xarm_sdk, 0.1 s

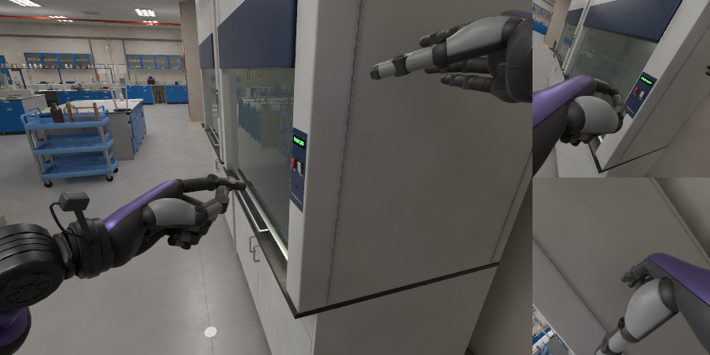R 622 -478 1641, 92 37 -15, 39 -88 26, 168, tips 26 -19 216, 37 182 218, 7 183 219, -22 184 213, -49 181 180. L 621 -115 1319, -10 -93 -36, -96 18 -20, 0, tips 58 -137 165, 50 -192 212, 9 -70 112, -18 -66 103, -39 -66 96. Camera 130 -27 1617, 89 -27 -37, -29 -96 0
right.set_servo_cartesian([622.1, -477.7, 1641.2, 120.2, -72.6, 82.7])
right.set_gripper_position(850)
right.move_thumb(26.2, -18.5, 216.2)
right.move_index(36.9, 182.4, 218.3)
right.move_middle(6.9, 183.1, 219.3)
right.move_ring(-21.9, 183.8, 212.8)
right.move_little(-49.1, 180.7, 180.0)
left.set_servo_cartesian([620.6, -115.3, 1318.8, -151.4, -65.5, -126.9])
left.set_gripper_position(0)
left.move_thumb(57.7, -136.5, 165.0)
left.move_index(49.9, -192.4, 212.5)
left.move_middle(9.3, -70.1, 112.1)
left.move_ring(-17.5, -66.0, 103.0)
left.move_little(-38.6, -66.1, 95.8)

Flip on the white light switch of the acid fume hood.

finish()
